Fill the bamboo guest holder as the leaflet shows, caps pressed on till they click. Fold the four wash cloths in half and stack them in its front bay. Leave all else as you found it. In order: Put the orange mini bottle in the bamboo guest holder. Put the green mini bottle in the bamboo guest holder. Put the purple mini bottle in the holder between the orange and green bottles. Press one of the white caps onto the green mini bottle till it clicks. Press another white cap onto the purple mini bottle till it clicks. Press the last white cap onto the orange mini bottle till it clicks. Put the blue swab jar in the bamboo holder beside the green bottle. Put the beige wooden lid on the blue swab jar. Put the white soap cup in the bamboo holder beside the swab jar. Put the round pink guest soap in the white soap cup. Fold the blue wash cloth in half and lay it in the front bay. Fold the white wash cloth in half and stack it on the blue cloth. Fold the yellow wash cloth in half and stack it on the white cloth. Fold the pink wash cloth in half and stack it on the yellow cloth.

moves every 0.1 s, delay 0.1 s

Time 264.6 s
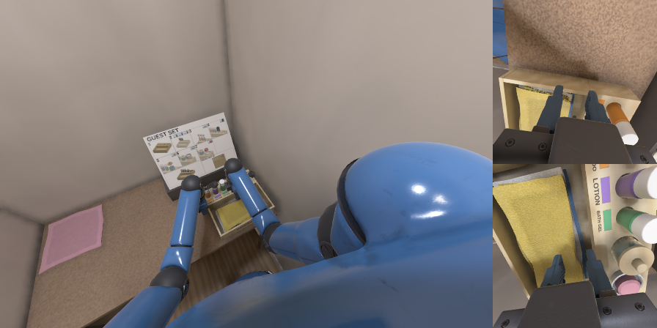C551 R482698359500600500451500587034e525650292 L443697337501600501451500587035e445646256

R466494481 L463494483500501501500
R465494483 L461493487499502500500
R463494487499502501500 L459493495499503500500
R462493493499504501504 L459493506500505500504
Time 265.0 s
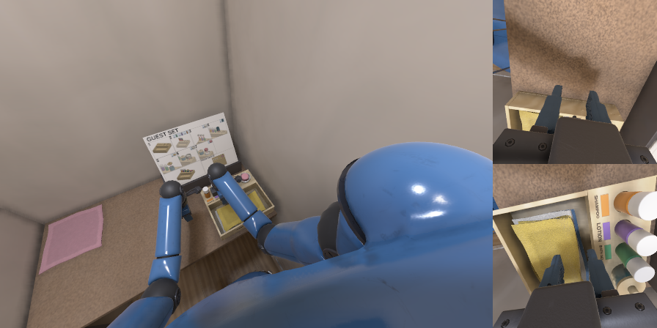C551 R469695351501600500451500587037e520650292 L428695330500600500452500588038e441647252

R462493501500505500500 L462493516500506501500
R463493508500507500500 L465494522500507501500
R465492514500508500500 L467494526500508500500
R466492517500508501500 L468494526500508500500
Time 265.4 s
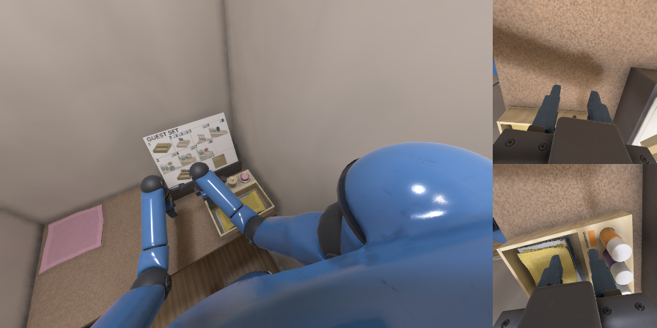C551 R450692352501600500460500592041e506642300 L410692337500600500462500592042e432641263

R470493517500508501500 L471494524500507501500
R475494515500507500503 L476495520500506501500
R481495511500506500500 L482495515500504500500
R487496507501504501500 L487496510501503500500
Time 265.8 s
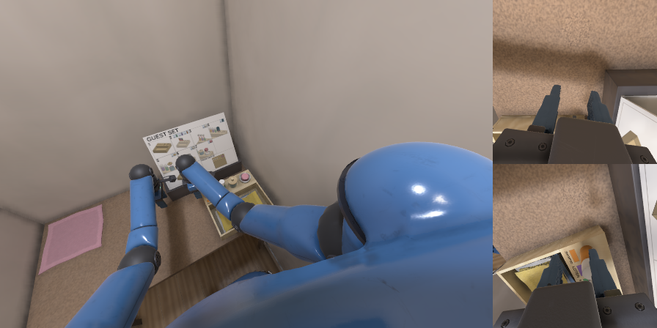C551 R438690358501600500470501595041e498635306 L399690346500600500471500596042e426633271

R494498503 L494498506
hold
R501499500500500500500
hold
